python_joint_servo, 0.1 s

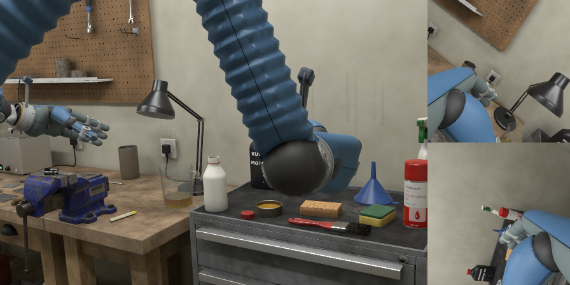R joints 145 22 -43 121 -66 80 131, 633 -518 319, 62 78 4, 73 -56 -38, 154, tips 26 -17 196, 37 167 199, 7 168 200, -22 168 194. L joints 133 2 -17 101 -43 46 109, 877 302 244, 51 -73 -45, -80 -59 5, 154, tips 26 17 196, 37 -167 198, 7 -168 200, -22 -169 194. Torso joints 297. Camera -217 -908 490, 81 55 -19, 55 -83 -6
right.servo_j([2.527, 0.390, -0.754, 2.118, -1.154, 1.394, 2.285])
right.gripper.move(0.154)
right.move_thumb(0.026, -0.017, 0.196)
right.move_index(0.037, 0.167, 0.199)
right.move_middle(0.007, 0.168, 0.200)
right.move_ring(-0.022, 0.168, 0.194)
left.servo_j([2.315, 0.032, -0.293, 1.757, -0.745, 0.803, 1.896])
left.gripper.move(0.154)
left.move_thumb(0.026, 0.017, 0.196)
left.move_index(0.037, -0.167, 0.198)
left.move_middle(0.007, -0.168, 0.200)
left.move_ring(-0.022, -0.169, 0.194)
torso.move(0.297)

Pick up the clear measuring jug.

right.servo_j([2.529, 0.389, -0.754, 2.118, -1.156, 1.396, 2.286])
left.servo_j([2.233, -0.116, -0.304, 1.632, -0.585, 0.608, 1.883])
left.move_index(0.037, -0.167, 0.199)
torso.move(0.296)
